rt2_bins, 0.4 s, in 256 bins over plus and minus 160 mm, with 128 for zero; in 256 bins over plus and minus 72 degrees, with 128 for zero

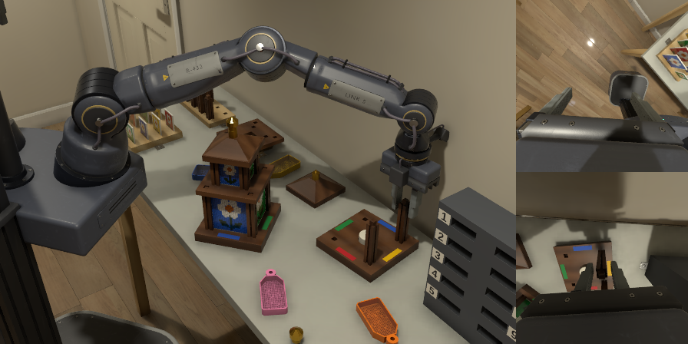R 186 -805 111, -1 1 -100, -49 -87 0, 32. L 401 381 334, 0 0 -100, 0 -100 0, 110. Base. Camera -856 -893 885, 77 30 -56, 34 -94 -4

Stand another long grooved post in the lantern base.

0 128 128 171 128 128 128 181 128 128 128 128 128 128 0 128 128 128
